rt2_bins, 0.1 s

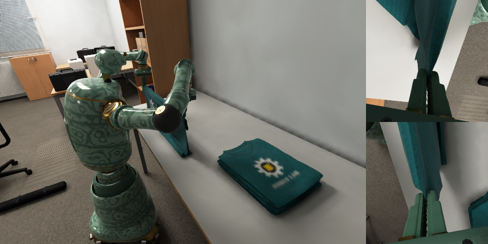R 395 -319 245, -14 0 -99, 99 1 -14, 4. L 397 304 245, -11 0 -99, -99 0 11, 4. Base. Camera 59 -1014 623, 38 79 -48, 88 -47 -9

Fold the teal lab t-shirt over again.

0 125 128 129 128 121 126 255 125 128 131 128 123 128 252 128 128 128
